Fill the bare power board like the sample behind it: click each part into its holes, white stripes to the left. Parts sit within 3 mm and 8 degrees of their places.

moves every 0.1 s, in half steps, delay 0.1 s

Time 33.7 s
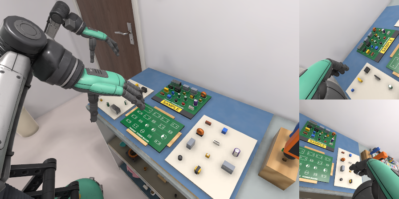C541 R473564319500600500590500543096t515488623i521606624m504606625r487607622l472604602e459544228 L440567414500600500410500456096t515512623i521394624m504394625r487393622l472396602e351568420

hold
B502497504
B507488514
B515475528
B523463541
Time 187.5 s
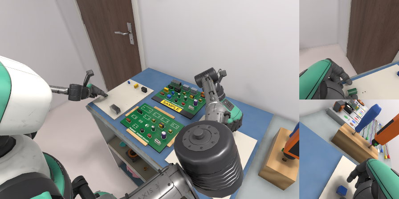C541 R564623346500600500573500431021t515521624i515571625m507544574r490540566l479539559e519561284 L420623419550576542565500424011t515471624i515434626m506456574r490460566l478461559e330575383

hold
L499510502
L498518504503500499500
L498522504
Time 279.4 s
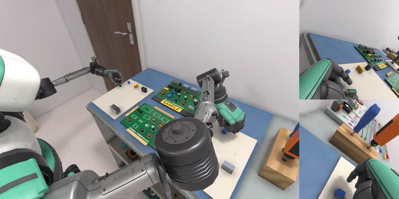C541 R565623344500600500572500430021t515521624i515571625m507544574r490540566l479539559e511561287 L437628447543536417411500454012t515472625i516434626m507457574r490460566l478461560e351600407

L501508498
hold
Li499500500
hold
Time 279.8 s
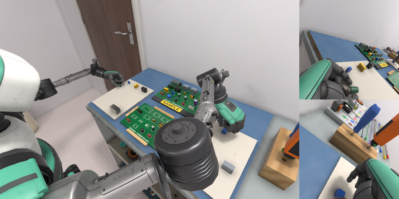C541 R565622344500600500572500430021t515521624i515571625m507544574r490540566l479539559e511561287 L437629447543536417411500454012t516472625i515434626m507457574r490460566l478461560e351601407

hold
L500500500t499494500i500506500
L499502502
Lt499493500i500507500
Lt499493499i501508499
Lt499493499i501508499
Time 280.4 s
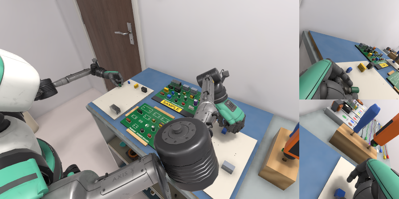C541 R565622344500600500572500430021t515521624i515571625m507544574r490540566l479539559e511561287 L437629448543536417411500454005t516468625i515439626m507456574r490460566l478461560e352601407

Lt499493499i501507499
Li500506500
Lt499494499i500506499
Lt499494499i501506499
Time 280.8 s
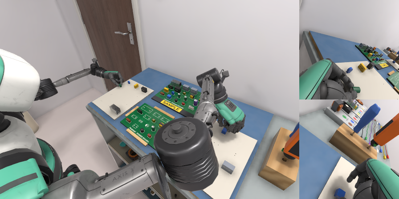C541 R565622344500600500572500430021t515521624i515571625m507544574r490540566l479539559e511561287 L437629448544536418412500453000t516463625i516444627m507456575r490460566l478461560e352601407

Lt500496499i501507498
Lt500493497i502508497m500500498r500500498l501500498
L502500496t500491497i501511496m500500497r500500497
L499496497i501509497r500500497l501500497
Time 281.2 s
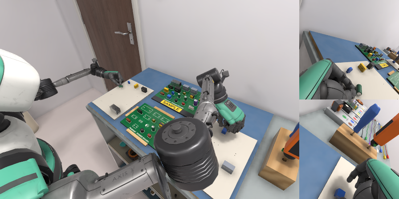C541 R565623344500600500572500430021t515521624i515571625m507544574r490540566l479539559e511561287 L437629448543536417411500454000t515459624i517450625m507456574r490460565l479461559e352601407

L499490497502500501500t501493498m500500497r500500497
L499482497511500505500m500500497r500500497l501500497
L504474493520500510500t502493498m500500497r500500497
L507468481532500516500t502498499i501503499m500500497r500500497l500500498
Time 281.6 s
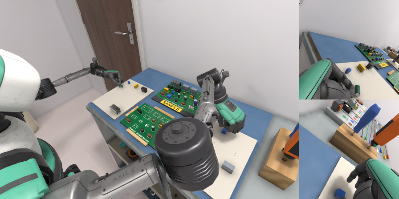C541 R565623344500600500572500430021t515521624i515571625m507544574r490540566l479539559e511561287 L437627447542541419411500454000t513458624i517451625m507456570r490460562l479461556e348599407

L512468468538500519500t502498499i501502499m500500497r500499498l500499498
L513472460539500520500l500499499
L514480458534500517500m500500499r500499500l500499500
L510490471521500511500t502497499m500500501
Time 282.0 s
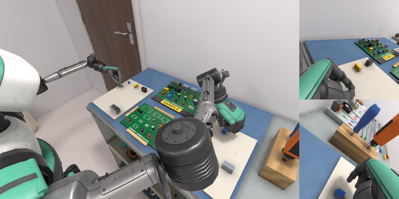C541 R565622344500600500572500430021t515521624i515571625m507544574r490540566l479539559e511561287 L440622441535566433411500454000t513459624i517449625m507456567r490459559l479460554e339592406

L504494488l500500501
R500500500 Li501503499r500500501
Lt502498499
L500498500500498500500
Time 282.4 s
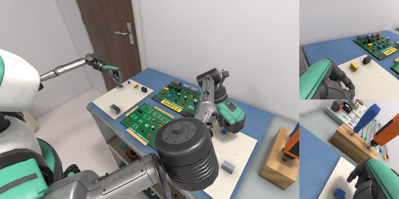C541 R565623344500600500572500430021t515521624i515571625m507544574r490540566l479539559e511561287 L440622439533571438411500454000t513459623i518449625m507456568r490459560l479460555e338591406

L500492500504492502500t501502500i499498501m500500502r500500501l500500501
L498486499506482505500t501510500i499489501m500500504r500501503l500500502
L496484498514462512500t501515501i499484501m499500506r500502503
L496486496521446517500i498486500r500501503l500500502
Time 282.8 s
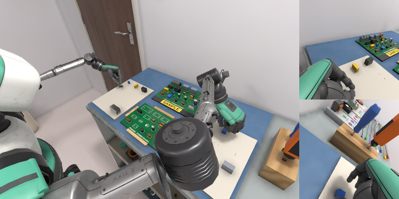C541 R566623344500600500572500430021t515521624i515571625m507544574r490540566l479539559e511561286 L441620439536574443416499446000t514464623i517444626m507456570r490460562l479460556e332588405

L495488493521438520500l500500502
L498490490518436522500t501502500m500500501r500500502
L503494495516434526500r500500502
L505494498514430530500r500499502l500501502
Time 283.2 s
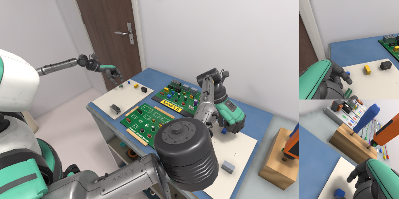C541 R565622344500600500572500430021t515521624i515571625m507544574r490540566l479539559e511561287 L440618439542586473448499415014t515474624i516433626m506456574r490461565l478460558e327582403

L504496502512428533500t500499500e565508530
L504496504508430533500
L504494506506444528500
L502496505502462519500
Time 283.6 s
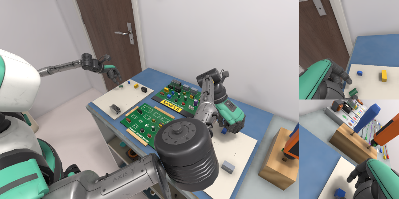C541 R565623344500600500572500430021t515521624i515571625m507544574r490540566l479539559e511561286 L441618440531595498494500400014t515473624i516432626m506456574r490460566l478461560e341584409

L500500504501480512500
L499500502
L498500499499498502500
hold
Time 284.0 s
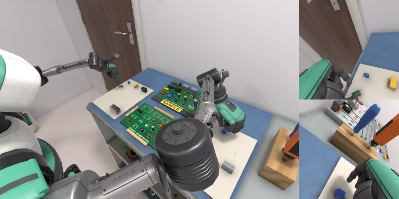C541 R565623344500600500572500430021t515521624i515571625m507544574r490540566l479539559e511561286 L440617441524597502507501400014t515473624i516432626m506456574r490460567l478461560e346585410

L501500498t500501500i499498499
L502496483499502502500t500507500i499492499
L502490461501508503500t500510501i499489500
L505486424501528507500t500509500i500491500
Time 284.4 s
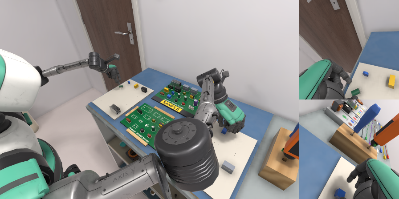C541 R565623344500600500572500430021t515521624i515571625m507544574r490540566l479539559e511561286 L441617438524597502505500400022t515478624i515426626m506456574r490460567l478461560e346585410

L505486391501550516500t500505500
L507492369503566521500i500499500
L509500361506576523500e501490503
L509508361507576521500i500501500
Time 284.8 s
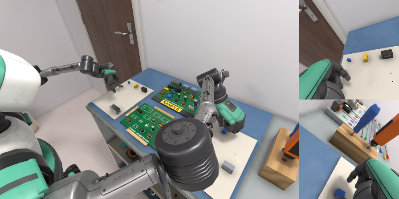C541 R565623344500600500572500430021t515521624i515571625m507544574r490540566l479539559e511561286 L442615413510599498463501407029t515483624i515421626m506456574r490460567l478461560e345583410

L507512365509570518500
L504516390507548513500
L500516424504526506500i500501500
L502512461
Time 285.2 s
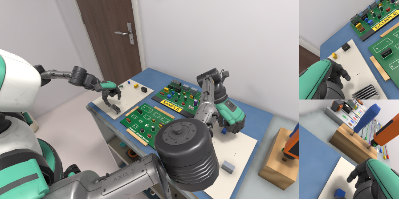C541 R565623344500600500572500430021t515521624i515571625m507544574r490540566l479539559e511561286 L443618391500600502433501426029t515483624i515422626m506456574r490460567l478461560e350584411

hold
L499500497
hold
L500500500t500499500i500502500
L500510500t500495500i500505500
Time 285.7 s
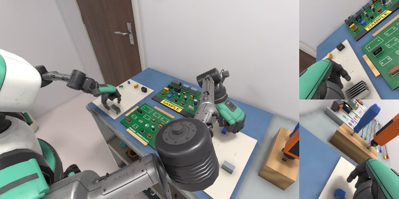C541 R565623344500600500572500430021t515521624i515571625m507544574r490540566l479539559e511561286 L443619389500600501432501426029t515483624i515423626m506456574r490460567l478461560e351585411

L499522502i500506500
L499526502i500506500
L500524500t500496500i500506500
L498514499i500506500
